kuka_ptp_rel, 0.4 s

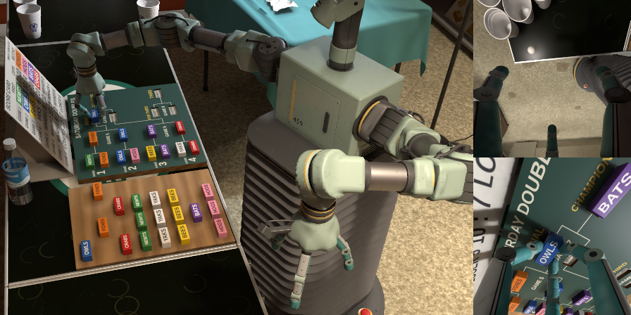R joints 66 79 -78 53 -114 100 -33, 354 -702 743, -5 8 -100, -90 42 8, 26, tips 0 -25 147, 16 11 146, -15 11 145. L joints 131 50 -116 84 -108 123 -102, 496 364 1044, 0 0 -100, 0 -100 0, 142, tips 0 82 147, 71 -41 147, -71 -41 147. Torso joints 243. Base. Camera 1122 836 1928, -52 -57 -63, -76 65 5

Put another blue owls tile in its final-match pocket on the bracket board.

R: PTP_REL {A1 -5.05, A2 5.69, A3 1.37, A4 13.28, A5 2.83, A6 -12.63, A7 13.26}
R: GRIP(24.1)
R: SET_thumb({thumb_x 0.0, thumb_y -7.0, thumb_z 1.9})
R: SET_index({index_x 0.1, index_y 4.5, index_z 1.0})
R: SET_middle({middle_x -0.9, middle_y 5.2, middle_z 1.1})
L: PTP_REL {A1 0.04, A2 0.00, A3 0.01, A4 0.07, A5 0.00, A6 0.02, A7 0.05}
